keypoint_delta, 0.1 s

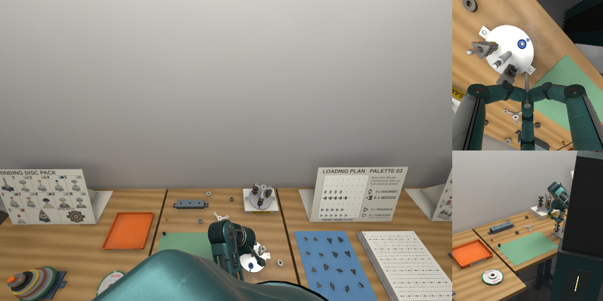R 54 762 184, -1 100 0, -98 -1 -20, 3, tips 0 -10 135, 8 5 135, -8 5 136. Base. Head 50 46. Camera 1729, 0 72 69, 100 0 0

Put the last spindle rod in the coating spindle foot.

R533504470498499497507500500t500508494i489493490m512492489 E500500
